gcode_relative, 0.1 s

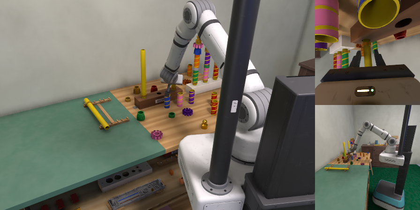R 744 114 872, 77 -28 -58, 34 94 0, 40. Base. Camera -639 410 1547, 85 -13 -50, -14 -99 1

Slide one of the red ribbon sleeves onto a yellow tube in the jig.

G91 G1 X-3.4 Y1.1 Z0.9
